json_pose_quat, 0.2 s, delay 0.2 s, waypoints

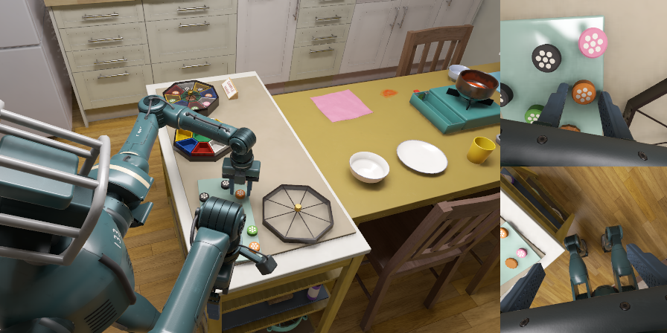R 352 21 254, 0 0 -100, 0 -100 0, 110. L 306 458 43, 0 0 -100, 100 8 0, 42. Base. Camera 438 -337 937, -10 71 -70, 98 18 5
{"right": {"position": [0.352, 0.021, 0.254], "rotation": [0.000, -1.000, 0.000, 0.000], "gripper": 0.110}, "left": {"position": [0.306, 0.458, 0.043], "rotation": [0.000, 0.677, 0.736, 0.002], "gripper": 0.042}, "base": [0.000, 0.000, 0.000]}

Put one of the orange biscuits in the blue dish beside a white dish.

{"left": {"rotation": [0.000, 0.674, 0.738, -0.002], "gripper": 0.030}}
